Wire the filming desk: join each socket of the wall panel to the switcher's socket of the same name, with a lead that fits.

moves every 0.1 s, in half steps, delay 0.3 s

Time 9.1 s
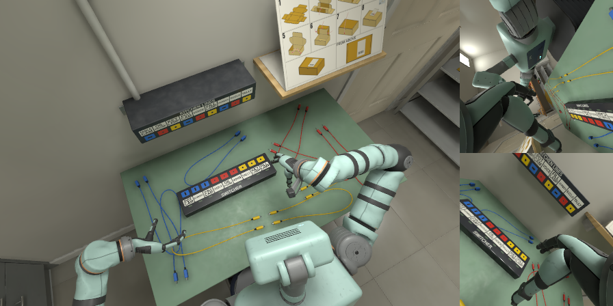C563 R536685327491600499456496590081t513490603i518589604m503590605e620663326 L446684281536550579409500542081t513510603i518411604m503410605e417674188

R470472548517486535500e525518492
R472462552526482537500e527518489
R475452555536480535500e530518489
R483446554545476533500e530520486
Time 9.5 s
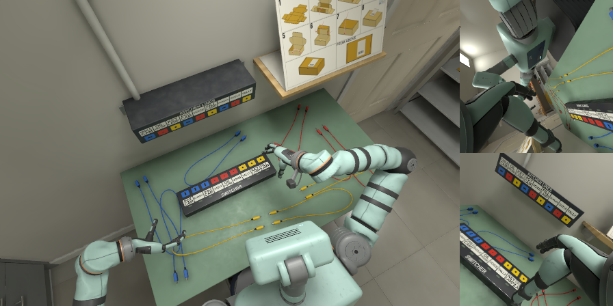C563 R528681337467594505452479585081t513490603i518589604m503590605e626666324 L446684281536550578409500542081t513510603i518411604m503410605e416674188

R492444550555472531500e534520481
R501444543565470526500e535520480
R510448529573468519500e534518479
R518458515579466512500e532518477
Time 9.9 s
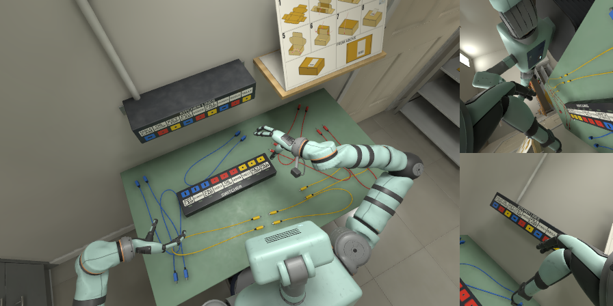C563 R523669349443578525447441562081t513490603i518589604m503590605e632670321 L446684281536550578409500542081t513510603i518411604m503410605e416674188

R524474499581466503500e530514473
R529494488582466496500
R532512477581464487500
R536532470576462481500
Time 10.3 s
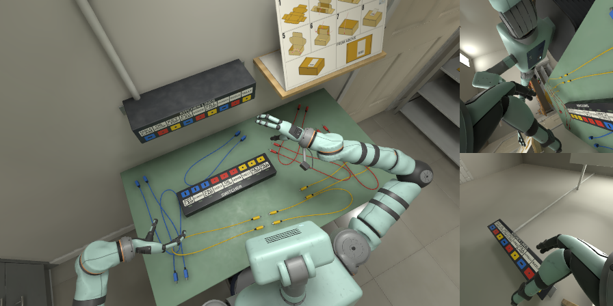C563 R526660354427550546445417504081t513490603i518589604m503590605e640673315 L446684281536550578409500542081t513510603i518411604m503410605e416674188

R541550464570460475500
R548566462563460472500
R551574464554462470500
R555578468544464469500
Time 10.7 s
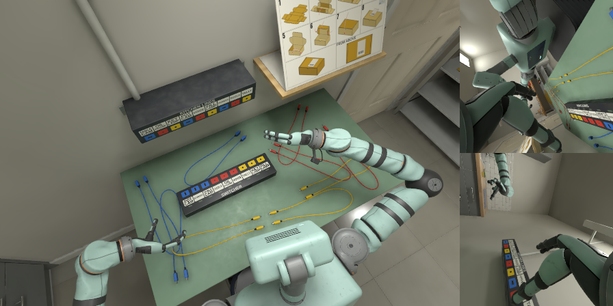C563 R533666348418531548444440443081t513490603i518589604m503590605e646675308 L446684281536550578409500542081t513510603i518411604m503410605e416674188

R560576469535464467500
R560570472527468468500
R556562477520472473500
R549550479515476476500
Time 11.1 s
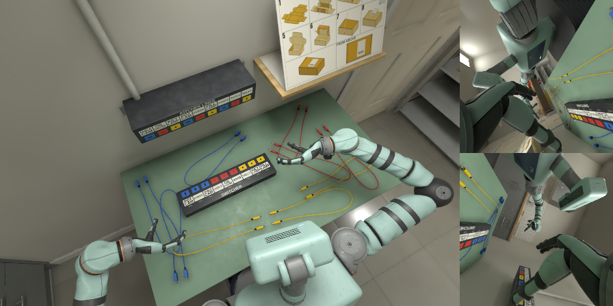C563 R545684341413535536455479413081t513490603i518589604m503590605e650675301 L446684281536550578409500542081t513510603i518411604m503410605e416674188

R544540482510480479500
R534528487506486484500
R523516491503490490500
R511506493
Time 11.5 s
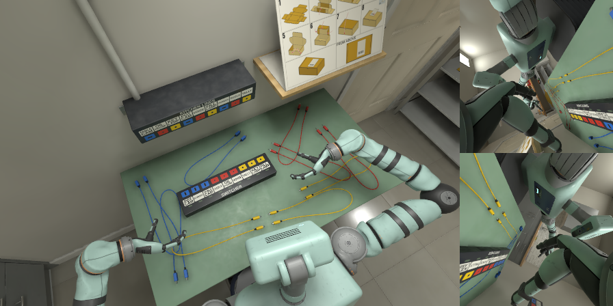C563 R557696336415546525470497405081t513490603i518589604m503590605e652674297 L446684281536550578409500542081t513510603i518411604m503410605e416674188

R504500495500498497500
hold
hold
hold
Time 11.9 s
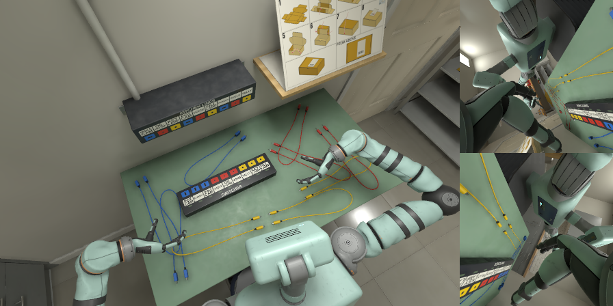C563 R560699335416550522475500403081t513490603i518589604m503590605e652674296 L446684281536550578409500542081t513510603i518411604m503410605e416674188

hold
R500496497
R500494497
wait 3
B499494500
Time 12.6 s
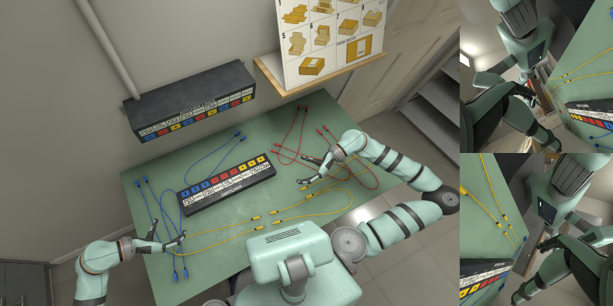C563 R560699335416550522475500403081t513490603i518589604m503590605e652674297 L446684281536550578409500542081t513510603i518411604m503410605e416674188

B495481500
R508498499 B492467500
B489456500
B488449500
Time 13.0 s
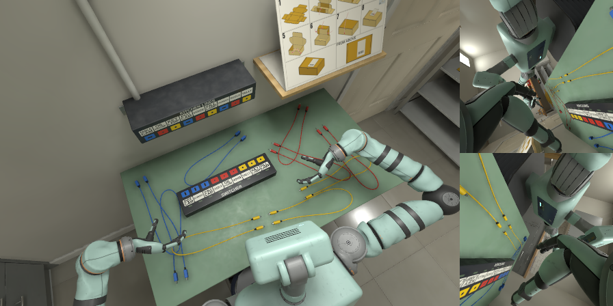C563 R562699335417551522475500403081t513490603i518589604m503590605e656674297 L448685282537550579409501542081t513510603i518411604m503410605e420674188

B487447501
B488449501
B490457500
B492469500
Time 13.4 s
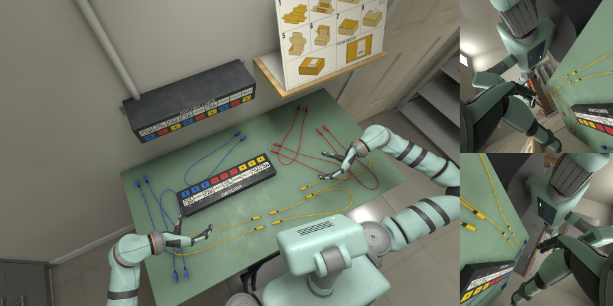C563 R586699340416550522475500403081t513490603i518589604m503590605e677674302 L473684286536550578409500542081t513510603i518411604m503410605e442674193

B496483500
hold
hold
hold
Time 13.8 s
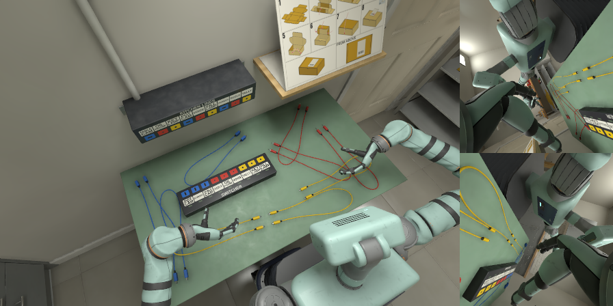C563 R601699343416550522475500403081t513490603i518589604m503590605e692674305 L488683289536551578409500542081t513510603i518411604m503410605e456674196

hold
hold
hold
hold
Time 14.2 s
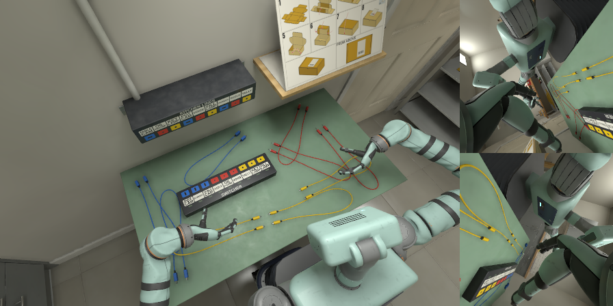C563 R599699343416550522475500403081t513490603i518589604m503590605e691674305 L485684289536550579409500542081t513510603i518411604m503410605e456674196

hold
L500500506505502507500t500498501i500502501m500503500
L504502514511504517500t500492501i500508501m500508500
L508508528521506531500t500489501i500511501m500512500
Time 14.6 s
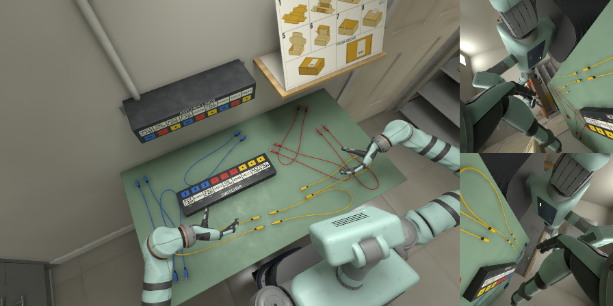C563 R600699343416550522475500403081t513490603i518589604m503590605e692674305 L486684289536550579409500542081t513510603i518411604m503410605e456674196

L509514542529510543500t500488500i500512500m500512500
L508516556536514551500t500488500i500511500m500512500
L509518567537518555500t500488500i500511500m500512500
L509518573535522558500t500487500i500512500m500512500
